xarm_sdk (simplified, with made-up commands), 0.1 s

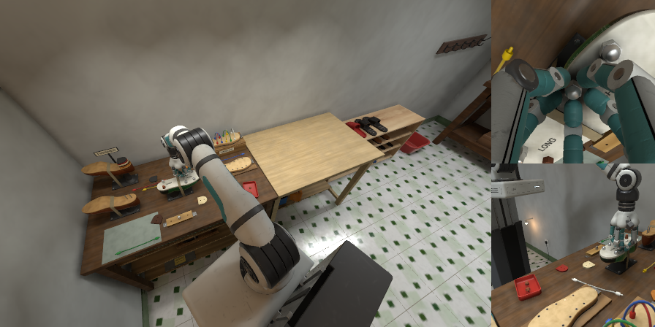R 749 -55 130, 0 0 -100, -83 56 0, 20, tips 0 -18 146, 18 -5 146, 11 15 146, -11 15 146, -17 -6 146. Base. Camera 2 134 978, 49 -45 -75, -68 -74 0
arm.set_servo_cartesian([749.0, -55.0, 130.0, 179.9, 0.1, -123.9])
arm.set_gripper_position(109)
arm.move_thumb(0.0, -17.9, 146.4)
arm.move_index(17.9, -5.5, 146.3)
arm.move_middle(10.7, 15.0, 146.3)
arm.move_ring(-10.6, 14.7, 146.3)
arm.move_little(-17.1, -6.3, 146.0)
base.move(0.0, 0.0, 0.0)

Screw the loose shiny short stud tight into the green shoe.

arm.set_servo_cartesian([749.0, -54.6, 130.2, 179.9, 0.0, -108.6])
arm.set_gripper_position(81)
arm.move_thumb(0.0, -13.9, 146.4)
arm.move_index(14.9, -5.0, 146.3)
arm.move_middle(9.2, 12.0, 146.2)
arm.move_ring(-9.1, 12.2, 146.3)
arm.move_little(-14.6, -4.8, 146.0)
